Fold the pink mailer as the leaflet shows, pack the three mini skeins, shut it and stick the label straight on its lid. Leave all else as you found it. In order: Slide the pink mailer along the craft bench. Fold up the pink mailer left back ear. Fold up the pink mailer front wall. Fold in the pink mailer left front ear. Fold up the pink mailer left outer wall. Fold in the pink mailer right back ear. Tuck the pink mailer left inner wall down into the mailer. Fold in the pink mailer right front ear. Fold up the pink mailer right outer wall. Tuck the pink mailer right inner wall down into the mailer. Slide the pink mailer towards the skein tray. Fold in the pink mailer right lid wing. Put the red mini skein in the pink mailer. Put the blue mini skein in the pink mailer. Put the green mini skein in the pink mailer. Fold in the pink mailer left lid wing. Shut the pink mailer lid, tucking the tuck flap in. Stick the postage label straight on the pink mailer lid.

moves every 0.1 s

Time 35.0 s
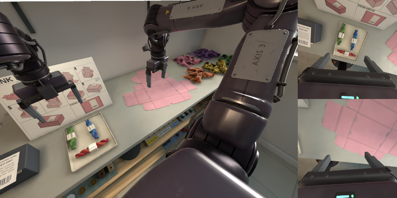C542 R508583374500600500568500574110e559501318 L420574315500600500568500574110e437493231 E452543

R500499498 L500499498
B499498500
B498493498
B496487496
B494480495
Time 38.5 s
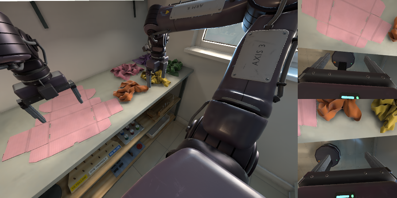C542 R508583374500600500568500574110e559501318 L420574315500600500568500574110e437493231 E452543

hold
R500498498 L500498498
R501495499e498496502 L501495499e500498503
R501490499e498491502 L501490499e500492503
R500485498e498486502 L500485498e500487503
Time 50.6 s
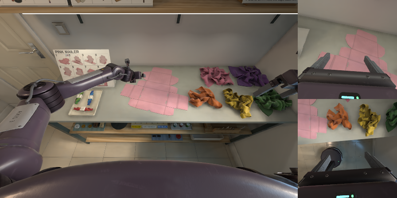C554 R625594319494599514600506498110e618514235 L475641402519571568598482491110e410571302 E500554

R504535502505498503500e517538497
R498539505505497503500e516542500
R491542509505495502500e514545504
R483544513505494502500e511547509
R474544516505492502500e508550513
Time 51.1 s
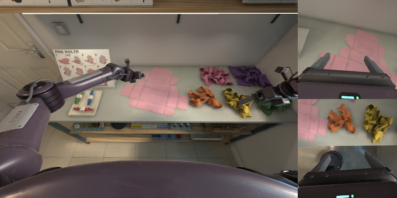C554 R624614323488597521599511505110e626536235 L475641403519571568598482491110e409571302 E500554

R465541521505490501500
R457538525505488500500e501551524
R450535527505487499500e495549530
R442528532507485498500e490545535
R436523531507484497500e486539537
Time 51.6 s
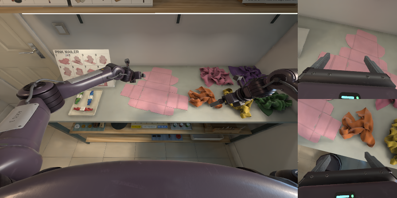C554 R598638339481594527594510531110e625562248 L475641402519571568598482491110e409571302 E500554

R433516531507483496500e482533541
R430511530507482494500e478528544
R430506528508482492500e475522544
R432501524508482491500e472516543
R434497520508482490500e470511542
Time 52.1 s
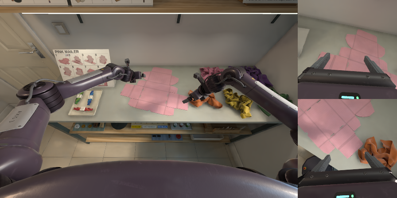C554 R561644356482592534578492562110e613575270 L476641402519571568598482491110e410571302 E500554

R437494517509482489500e469506540
R441491515510483489500e469502537
R447489512510485489500e469499533
R452488509510486489500e470496529
R456487507510487489500e471494526
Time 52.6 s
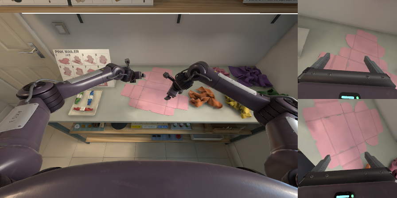C554 R530639365490589545551465579110e598576289 L476641402519571568598482491110e410571301 E500554

R462487506509488489500e473493523
R468487504508489491500e476492519
R474488502508491492500e480492515
R479490501507493493500
R484492501505495495500
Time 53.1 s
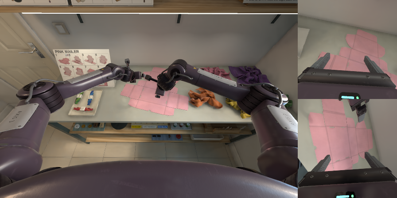C554 R513633368495582557527446580110e586572298 L476641402519571568598482491110e410571301 E500554

R490494500503497497500
R495496499502498499500
hold
R501499499500500500500
hold
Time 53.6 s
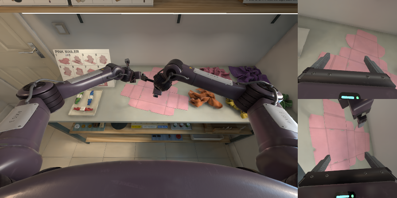C554 R510631368496580560523443579110e584571300 L476641402519571568598482491110e410571302 E500554

hold
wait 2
R500499497
hold
hold
R500501499500500500460 L500500499500500500460
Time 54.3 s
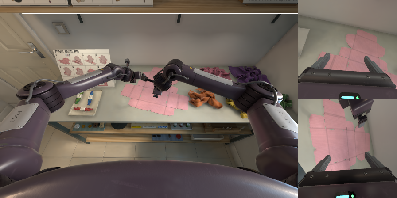C554 R510631368496580560523443579110e584571300 L476641402519571568598482491110e410571302 E500554

R500511500500500500460 L500508499500500500460
R499522501500500500460 L501517499500500500460
R499528502 L502520499
R499528503500500500460e496506500 L501520500
R499528502500500500460e495505500 L500520500500500500460
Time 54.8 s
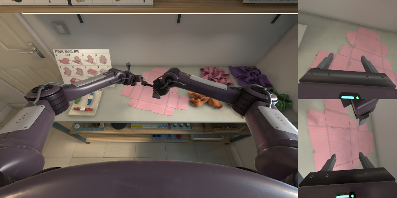C554 R510643369496580559523443579070e583575299 L476650403519571568598482491081e413575301 E500554

R498526502501500500460 L501520499500500500460
R498527502501500500460 L501519499500500500460
R499528502500500500460 L501520499500501500460
R499528502500500500460 L501520499501500500462e515508502
R498527502500500500466 L501519499
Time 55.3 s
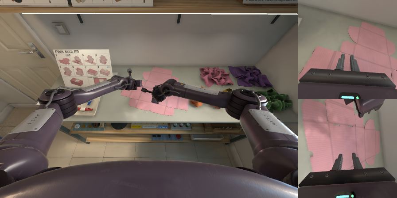C554 R509659371496580560523443579029e580580298 L477662403520571568598482491009e419580301 E500554

R499527502 L501519500
R499526502 L500520499
R499522500 L500517499
R500516499 L500515498
R500511499 L500510498
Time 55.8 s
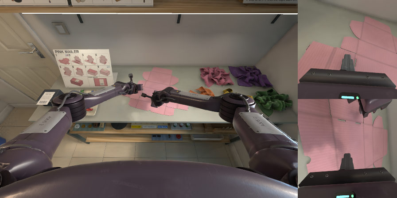C554 R508672372497580559523443579000e575584298 L477672404519571568598482491000e425585300 E500554

R500509498 L500508498
R501507499e495500502 L500506499
R500506499 L500505498
hold
R500503499
